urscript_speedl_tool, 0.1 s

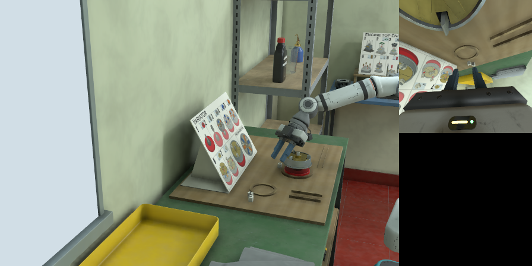R 293 678 1618, -54 72 -45, 63 -1 -77, 33. Base. Camera 799, 0 34 94, 100 0 0

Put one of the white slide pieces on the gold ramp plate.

speedl(in_tool([-0.148, 0.001, 0.201, -0.36, -0.08, -0.34]), a=5)
rq_move(179)
set_base([0.000, 0.000, 0.00])
